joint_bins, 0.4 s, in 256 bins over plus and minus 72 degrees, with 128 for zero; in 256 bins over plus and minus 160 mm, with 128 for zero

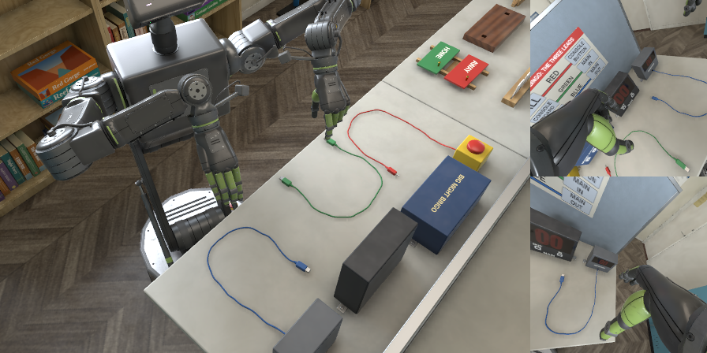R joints 113 21 -79 109 -100 100 -94, 426 -11 389, 0 0 -100, 100 0 0, 96, tips 15 -12 123, 21 106 124, 4 106 125, -13 107 122, -28 104 102. L joints 3 107 27 131 100 -71 45, 361 285 371, -1 -6 -100, -99 10 0, 45, tips 15 -6 125, 16 -87 125, 6 -44 75, -10 -40 66, -22 -39 60. Torso joints 404. Base. Camera 1073 -243 1279, -54 28 -79, 45 89 0

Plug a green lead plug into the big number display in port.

128 128 128 128 128 128 128 255 128 128 128 128 128 128 128 128 128 128 128 128 128 128 128 129 75 134 127 120 99 92 90 128 126 128 128 129 128 128 127 127 128 128 129 129 128 127 127 128 128 128
